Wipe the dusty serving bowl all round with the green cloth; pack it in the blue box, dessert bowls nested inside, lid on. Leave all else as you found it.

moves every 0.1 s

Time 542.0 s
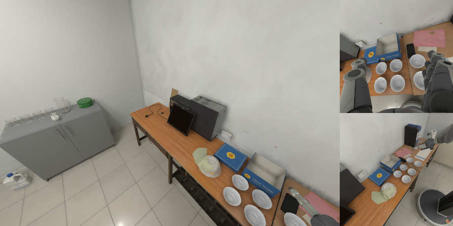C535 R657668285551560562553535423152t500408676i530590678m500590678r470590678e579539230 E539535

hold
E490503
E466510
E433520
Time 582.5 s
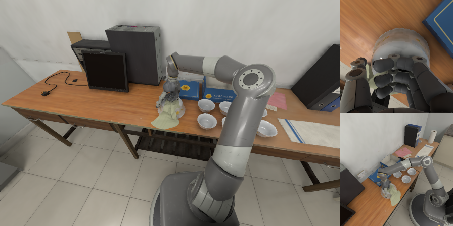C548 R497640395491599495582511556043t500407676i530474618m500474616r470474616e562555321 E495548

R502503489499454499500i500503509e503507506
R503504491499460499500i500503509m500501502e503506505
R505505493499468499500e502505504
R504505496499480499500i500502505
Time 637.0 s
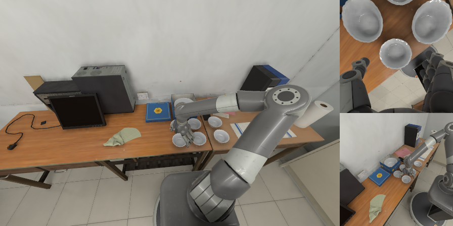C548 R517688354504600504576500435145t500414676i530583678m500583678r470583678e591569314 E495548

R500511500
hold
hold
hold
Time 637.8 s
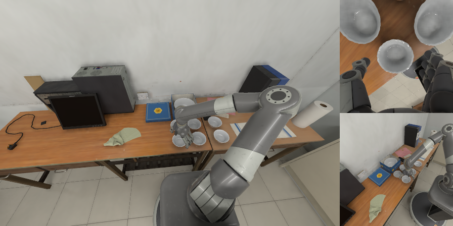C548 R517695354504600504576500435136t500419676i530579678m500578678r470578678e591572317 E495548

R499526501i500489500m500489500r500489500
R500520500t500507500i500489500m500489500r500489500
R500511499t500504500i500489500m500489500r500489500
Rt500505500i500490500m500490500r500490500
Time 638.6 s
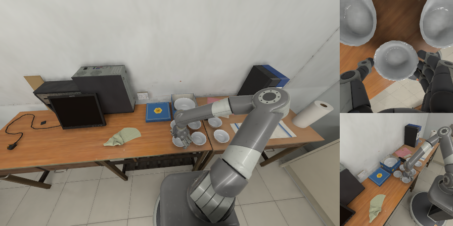C548 R517702354504600504576500435113t500429676i530562678m500565678r470562678e591577322 E495548

Rt500512501i500494500r500494500
Rt500515501i500490500m500487501r500490500
Rt500516500i500491500m500485500
R500498500i500491500m500484500r500493500
R500486500
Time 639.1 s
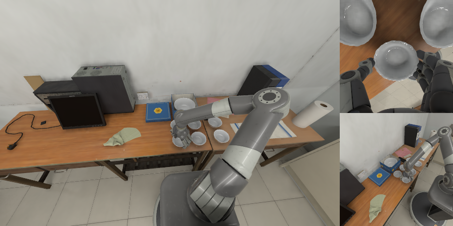C548 R517702354504600504576500435110t500430676i530558678m500564678r470556678e591577322 E495548

R500472500t500515501i500493500m500486501r500495500e503483485
R500459500t500513501i500495500m500489501r500497500e503478478
R500451500t500511501i500496500m500490501r500498500e501473473
R500447500t500509501i500497500m500491500r500499500e500472471
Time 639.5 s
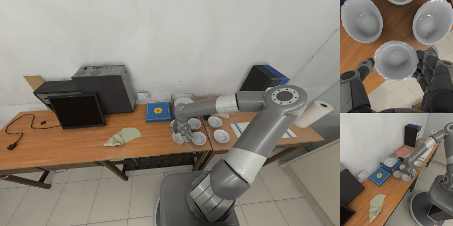C548 R517685354504600504576500435110t500430676i530558678m500563678r470556678e591567312 E495548

R500448503t500507501i500498500m500492500r500500499e500476473
R503455515t500506501
R505464529i500498500
R507479541t500506500i500499500r500500501
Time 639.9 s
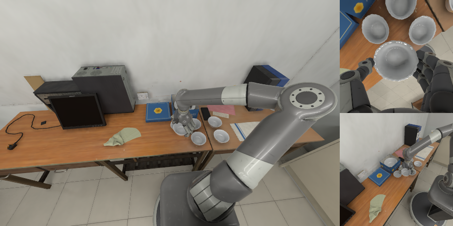C548 R518665361504600504576500435111t500429676i530558678m500563678r470556678e591560304 E495548

R509493549m500493501e498515522
R509499552t500505501e498520527
R510500553t500507501r500498500e495519526
R509500552t500509501i500497500m500491500e492518525
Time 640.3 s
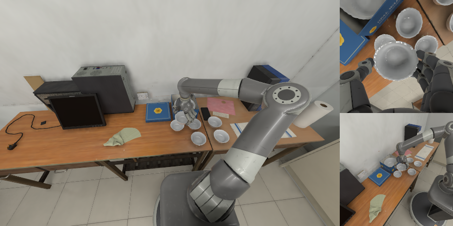C548 R522664383503600503576499436111t500429676i530558678m500563678r470557679e589567315 E495548

R509500552t500511501r500497500e491519525
R510500552i500496500m500490500e490519525
R510500552t500510501i500497500e488520525
R509500552t500509501m500491501r500498500e485522526
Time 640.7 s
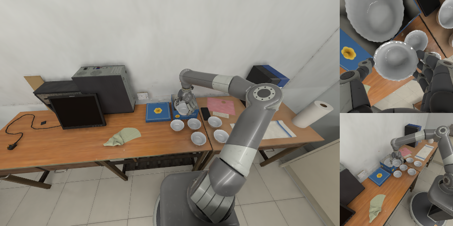C548 R527664406503600503576499436110t500429676i530558678m500563678r470556678e584577327 E495548

R509500552i500498500r500499500
R509500552t500508501m500492501
R509500552
R509501550t500507501
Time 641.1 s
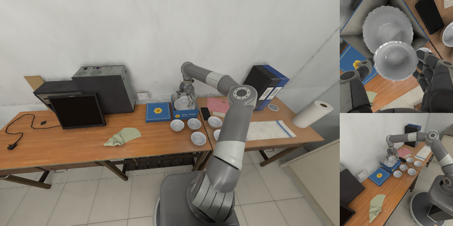C548 R531664429503600503576499436111t500429676i530558678m500563678r470556678e573587339 E495548

R508504544m500492500
R505510529
R502514514
R501510505
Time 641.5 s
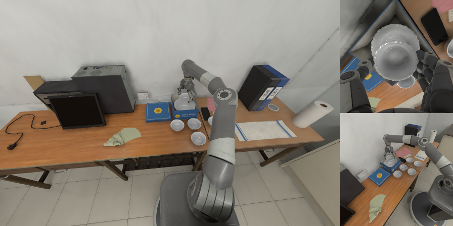C548 R533668442503600503577499436111t500429676i530558678m500563678r470556678e564596347 E495548

hold
Ri500499500
hold
R500502500
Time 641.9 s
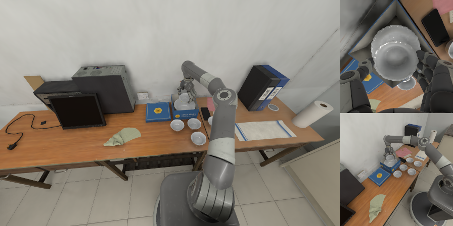C548 R533669443504600504576500436111t500429676i530558678m500563678r470556678e564596347 E495548

R500512500e504509501
R500524500
R501537501
R500544500
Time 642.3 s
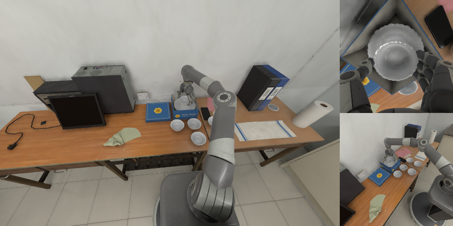C548 R533676443504600504576500435111t500429676i530558678m500563678r470556678e565602348 E495548

R500542500
R500535500
R500526499
R500518500
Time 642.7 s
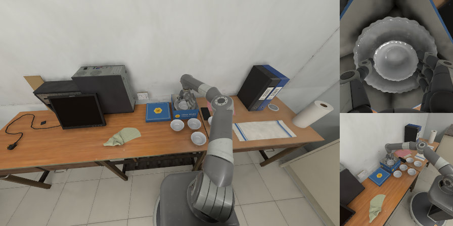C548 R533695443504600504576500436111t500429676i530558678m500563678r470556678e566609349 E495548

R500509500
hold
hold
hold
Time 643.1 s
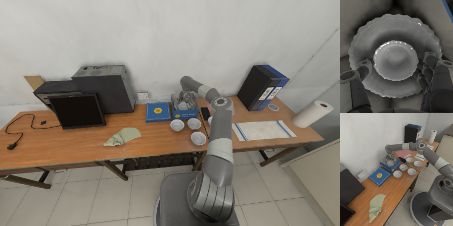C548 R533698443504600504576500435111t500429676i530558678m500563678r470556678e566610349 E495548

hold
hold
R500501500t500504500m500496500r500500499
R500502500t500499500i500499500m500500501r500499500
R500500500t500498500i500502500m500501500r500502500
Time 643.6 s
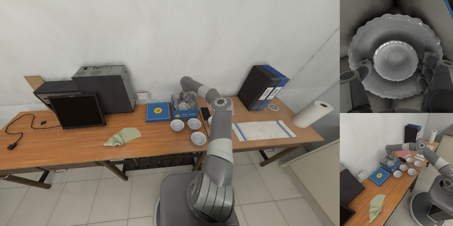C548 R533698443504600504576500435113t500428675i530558678m500564678r470556678e566611349 E495548

R500495500t500497500i500503500m500503500r500503500
R500485499t500497500i500505500m500504500r500505500
R500474499t500494500i500511500m500508500r500512500
R500462500t500490500i500518500m500514500r500518500
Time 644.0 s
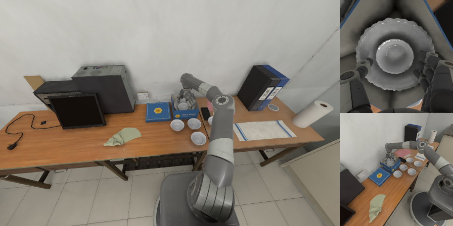C548 R533690443504600504576500435124t500423676i530566678m500570678r470565678e566607349 E495548

R499455499t500488500i500519500m500514500r500521500e500482496
R497455492t500494501i500514500m500511500e505478492
R494461483500500500500t500496500m500505500
R489476470t500499500i500502500
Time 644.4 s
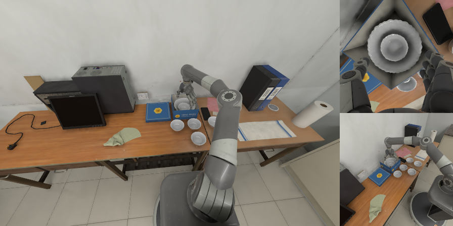C548 R531672437504600505576501435146t500415676i530584678m500584678r470583678e568596345 E495548

R484491458501500499500
R483499453
R482500452500500499500e517477480
R482501453500500499500e513479481
